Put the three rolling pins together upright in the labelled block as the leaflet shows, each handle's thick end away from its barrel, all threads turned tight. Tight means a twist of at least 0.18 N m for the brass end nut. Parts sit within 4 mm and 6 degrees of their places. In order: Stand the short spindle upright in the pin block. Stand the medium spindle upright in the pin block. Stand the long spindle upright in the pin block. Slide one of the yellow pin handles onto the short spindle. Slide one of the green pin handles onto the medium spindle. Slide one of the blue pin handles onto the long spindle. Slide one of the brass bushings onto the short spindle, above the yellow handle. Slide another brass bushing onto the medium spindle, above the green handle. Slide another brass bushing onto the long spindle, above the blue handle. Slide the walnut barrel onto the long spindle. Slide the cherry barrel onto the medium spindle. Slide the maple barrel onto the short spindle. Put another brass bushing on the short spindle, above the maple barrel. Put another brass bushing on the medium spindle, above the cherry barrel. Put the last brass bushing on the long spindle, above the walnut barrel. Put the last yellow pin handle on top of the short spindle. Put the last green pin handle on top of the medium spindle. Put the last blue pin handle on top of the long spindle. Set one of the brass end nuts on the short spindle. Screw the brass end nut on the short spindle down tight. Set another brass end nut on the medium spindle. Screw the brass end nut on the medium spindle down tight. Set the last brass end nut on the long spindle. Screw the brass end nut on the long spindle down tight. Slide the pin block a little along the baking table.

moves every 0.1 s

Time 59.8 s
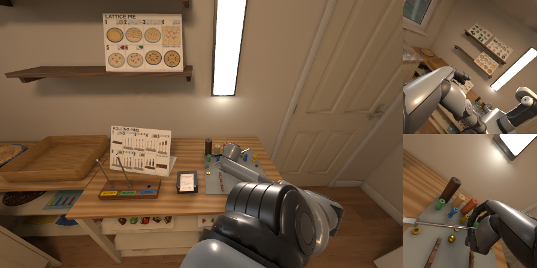C534 R537654411508598516513483598000t517539607i525556609m506545563r487542557e579600302 L440509177567525570572500430096t517513622i529394623m506393625r482393621e424587132 E438534

R453473503507491487500e490500520
R451476501507491487500e488501522
R450478498507491487500e485500524
R450480496507491487500e483500524
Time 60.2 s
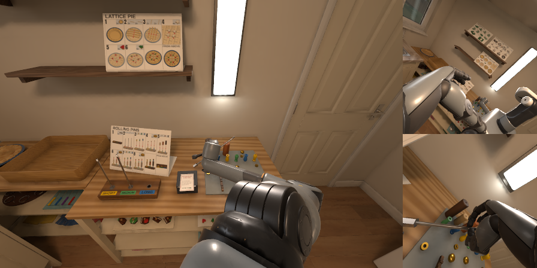C534 R516643411525593529495472596000t517539607i525555609m506545563r487542557e574600312 L440509177567525570572500431096t517513622i529394623m506393625r482393621e424587132 E438534

R449482494508491487500e480500525
R449484492508491486500
R449486491507491486500
R448488489507491487500
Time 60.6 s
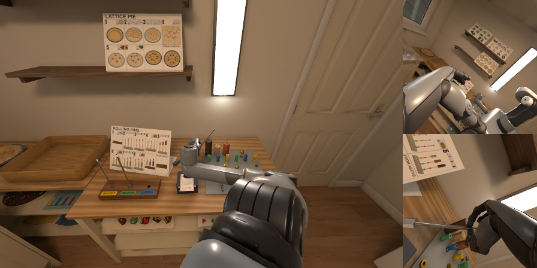C534 R494636408539581543475464590000t517539607i525555609m506545563r487542557e564601323 L440509177567525570572500431096t517513622i529394623m506393625r482393621e424587132 E438534

R449490486508490486500
R450492484508490486500
R450493483507491487500
R449495481507491486500e463505514
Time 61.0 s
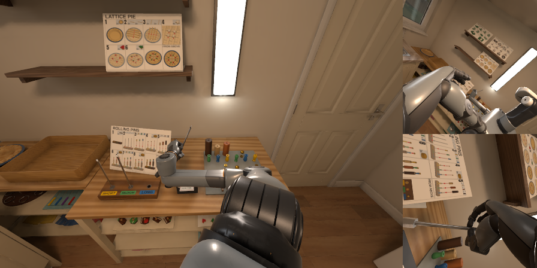C534 R471632402548566559455461580000t517539607i525555609m506545563r487542557e549603330 L440509177567525570572500431096t517513622i529394623m506393625r482393621e424587132 E438534

R450498479507491486500e463505511
R451501478507490487500
R451503477508490487500
R452505476508491487500
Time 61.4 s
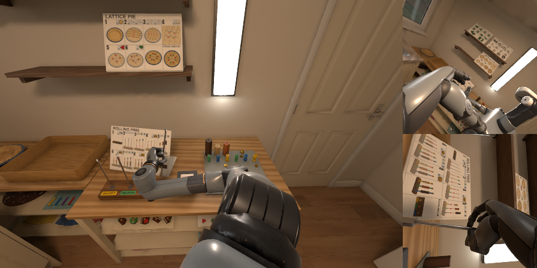C534 R450632392551547572436464568000t517539607i525555609m506545563r487542557e532606334 L440509177567525570572500431096t517513622i529394623m506393625r482393621e424587132 E438534

R453508477507491487500
R454512479506491488500
R459514483505492489500
R469512489504494492500
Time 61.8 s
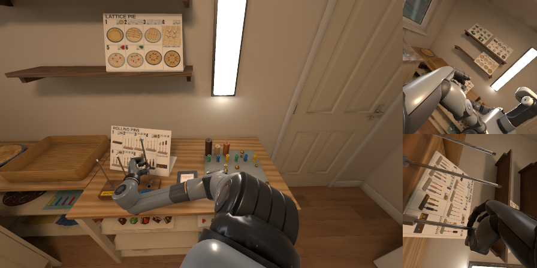C534 R431637384549530582423471557000t517539607i525555609m506545563r487542557e515610331 L440509177567525570572500431096t517513622i529394623m506393625r482393621e424587132 E438534

R480509495503496496500
R491505498501498498500
R498502499
hold
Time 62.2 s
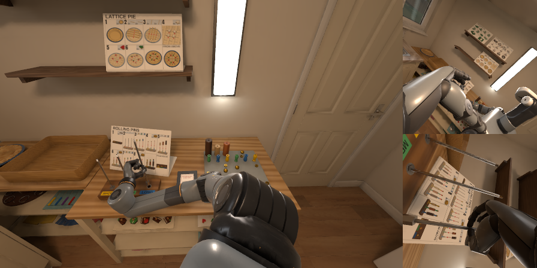C534 R427639384548527584421472554000t517539607i525555609m506545563r487542557e510610330 L440509177567525570572500431096t517513622i529394623m506393625r482393621e424587132 E438534

hold
hold
hold
R500501500501503501500
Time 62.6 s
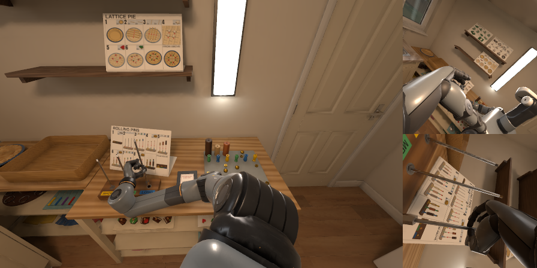C534 R427639384548527583421472555000t517539607i525555609m506545563r487542557e510610330 L440509177567525570572500430096t517513622i529394623m506393625r482393621e424587132 E438534

R500502500502505501500
R499505500502507501500
R500508500502509501500
R500509500503509501500
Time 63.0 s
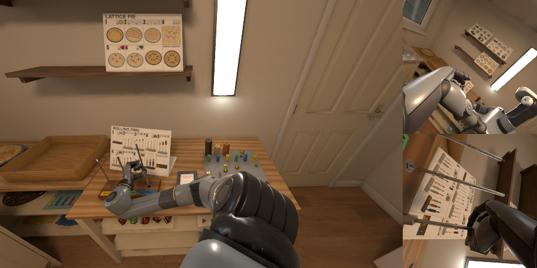C534 R427642384557525578429469563000t517539607i525555609m506545563r487542557e504612327 L440509177567525570572500431096t517513622i529394623m506393625r482393621e424587132 E438534

R499509500503508501500
R500507500502506501500
R500505499501504500500
hold
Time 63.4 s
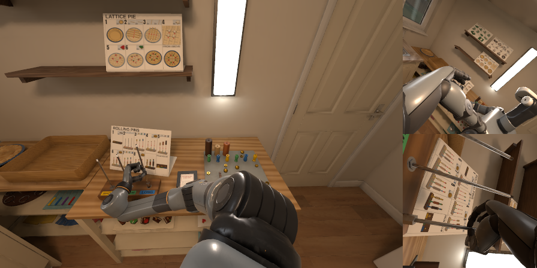C534 R427645383563523574434467567000t517539607i525555609m506545563r487542557e498612323 L440509177567525570572500431096t517513622i529394623m506393625r482393621e424587132 E438534

hold
hold
R500502500500499501500
R500505500
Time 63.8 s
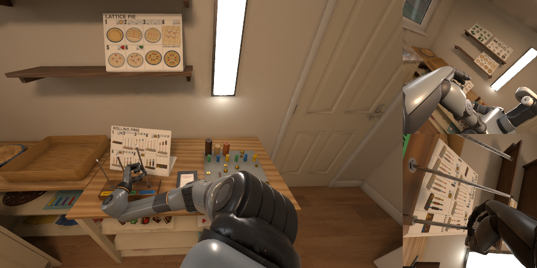C534 R427645383563524574434466567000t517539607i525555609m506545563r487542557e497613323 L440509177567525570572500431096t517513622i529394623m506393625r482393621e424587132 E438534

R500505500
R500504500
R500503500
R500503500
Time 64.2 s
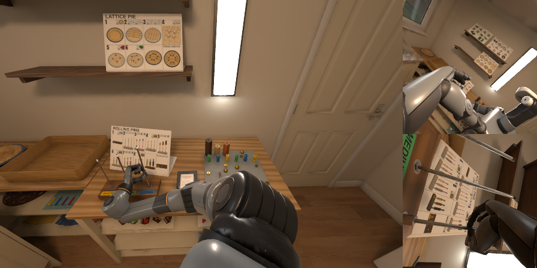C534 R427647384563524574434466567000t517539607i525555609m506545563r487542557e497613322 L440509177567525570572500431096t517513622i529394623m506393625r482393621e424587132 E438534

R500502500
hold
hold
R500502500
R500505500
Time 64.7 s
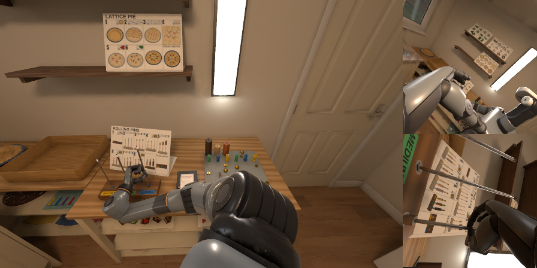C534 R427648384563524574434466567000t517539607i525555609m506545563r487542557e496613321 L440509177567525570572500431096t517513622i529394623m506393625r482393621e424587132 E438534

R500506500
R500506500
R500506499
R501506499t503508496i499491494r500501500
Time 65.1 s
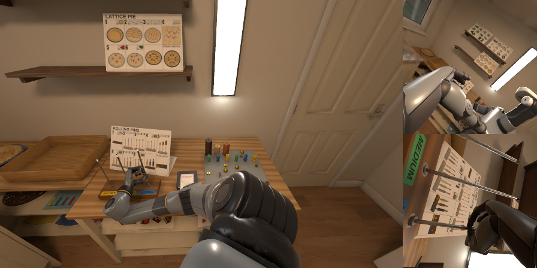C534 R427651384563524574434466567000t517539607i525555609m506545563r487542557e495613320 L440509177567525570572500431096t517513622i529394623m506393625r482393621e424587132 E438534

R501504500
hold
hold
hold
R500501500t502506497i499493496
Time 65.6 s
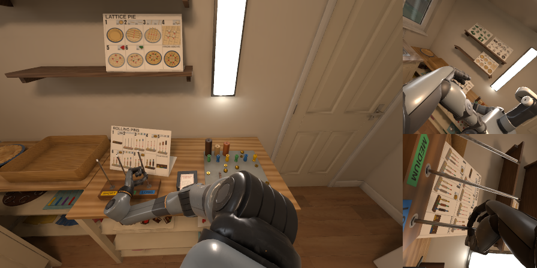C534 R427652384562524574434466567000t517539607i525555609m506545563r486543557e495614320 L440509177567525570572500431096t517513622i529394623m506393625r482393621e424587132 E438534

R499501499t501502499i500498499
Rt500499500i500501500
R499501499t500498500
R499500499t500498500i500502500
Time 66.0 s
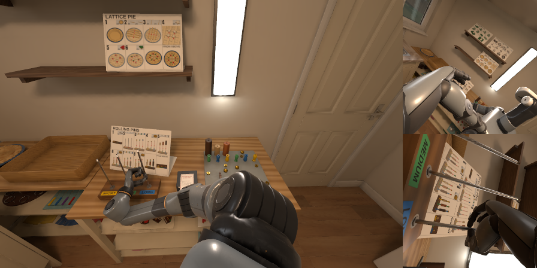C534 R426652383563524574434466567000t517537607i525557609m506545563r486543557e495614320 L440509177567525570572500431096t517513622i529394623m506393625r482393621e424587132 E438534

R498499498t500497500i500503500
R495499494t500494500i500506500m500499502r500499502
R491499489t501492501i501507500m500499506r500499505
R491496486m500498507r500499505
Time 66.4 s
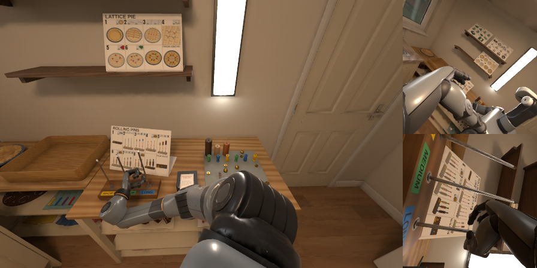C534 R424652380563524574434466567006t517531608i525563609m506544567r487542560e492614318 L440509177567525570572500431096t517513622i529394623m506393625r482393621e424587132 E438534

R494491486500501499500t500496500m500499507r500499505
R500481484500502499500t500498500m500500505r500499505e503498505
R505470480500503499500m500501504r500499504
R510462478499503499500
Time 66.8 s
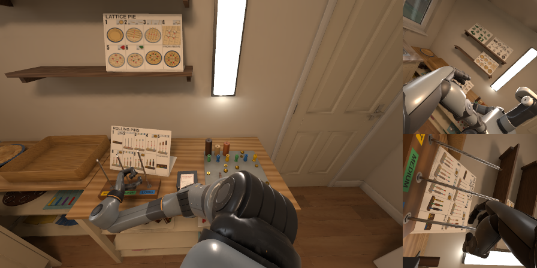C534 R424642372565524572435467569010t517528608i526565609m506544574r487541566e494613319 L440509177567525570572500430096t517513622i529394623m506393625r482393621e424587132 E438534

R512458476e516503506
R514457476500501499500e516509497
R515457476e515513489
R516456476e513515484
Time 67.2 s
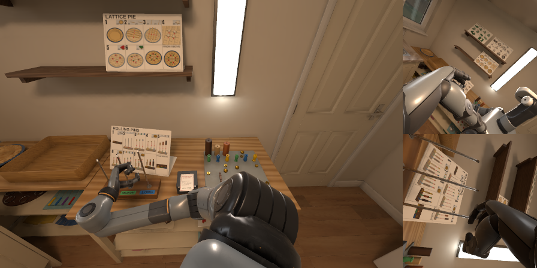C534 R430623361565524572435468569010t517528608i526565609m506544575r487541566e502617319 L440509177567525570572500430096t517513622i529394623m506393625r482393621e424587132 E438534

R516457478501500500500e511515481
R517457482502499500500e511515479
R516460487502498501500e509513479
R511470497e505509483
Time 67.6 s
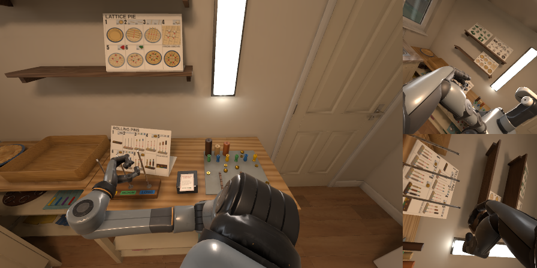C534 R437605354563525574434466567010t517528608i526565609m506544575r487541566e506623311 L440509177567525570572500430096t517513622i529394623m506393625r482393621e424587132 E438534

R506481505501499500500e502505488
R502492506e501503494
hold
hold
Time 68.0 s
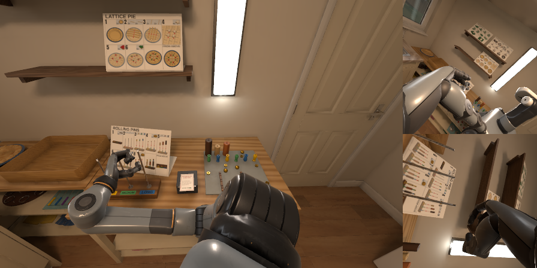C534 R438602356562524574434466567010t517528608i526565609m506544575r487541566e507624307 L440509177567525570572500431096t517513622i529394623m506393625r482393621e424587132 E438534

R500499500501500500500
R501500500
R500504500e500504500 L500504500e500504500
R500511500e500511499 L500511500e500512500
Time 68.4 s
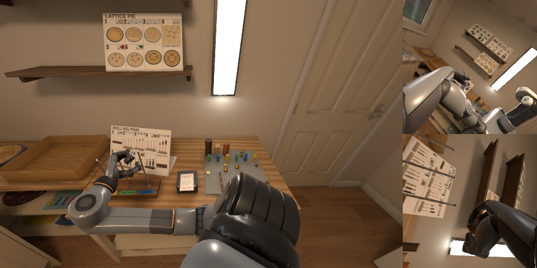C534 R437602356562524574434466567010t517528608i526565609m506544575r487541566e507624307 L440509177567525570572500430096t517513622i529394623m506393625r482393621e424586132 E438534

R500518500e500518499 L500519500e500519501
R500524500e501521499 L500524500e500524502
R500525500e501521499 L500525500e500525502
R500522500e500520500 L500521500e500521500
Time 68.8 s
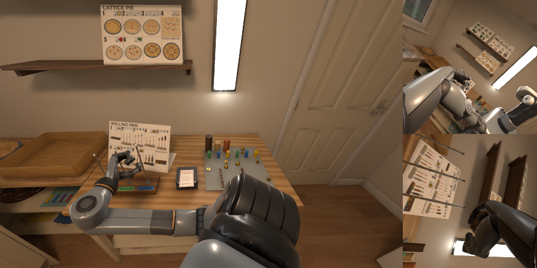C534 R438604356562524574434466567010t517528608i526565609m506544575r487541566e508624307 L440511177567524570572500431096t517513622i529394623m506393625r482393621e424587133 E438534

R500520500e500520500 L500520500e500520500
R501520500e500520500 L500520500e500520500
R500520500e500520500 L500520500e500520500
R500520500e500520500 L500519500e500519500
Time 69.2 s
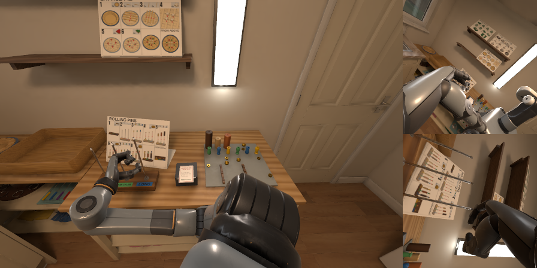C534 R437604356562524574434466567010t517528608i526565609m506544575r487541566e508624307 L440511177567525570572500431096t517513622i529394623m506393625r482393621e424587133 E438534

R500519500e499520500 L501519500e500519499
R500513500e498519502 L501513500e499514497
R500506500e498512502 L500506500
hold
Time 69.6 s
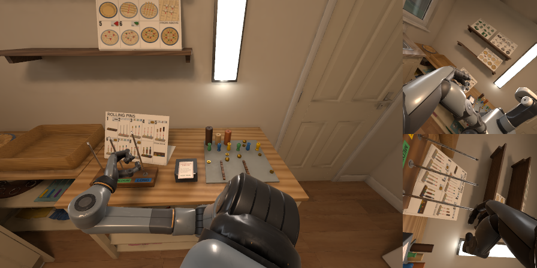C534 R438602356562524574434466567010t517528608i526565609m506544575r487541566e507624307 L440508177567525570572500430096t517513622i529394623m506393625r482393621e424586132 E438534

hold
hold
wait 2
Rt500497503i500504505
Rt499488511i501515513
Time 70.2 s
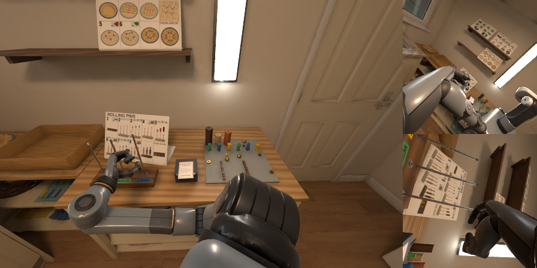C534 R437602356562524574434466567011t517527608i526566610m506544575r487541566e507624307 L440509177567525570572500431096t517513622i529394623m506393625r482393621e424587132 E438534

Rt499476515i502530515
Rt500470511i503533508
Rt501472504i502521502
Ri501510498
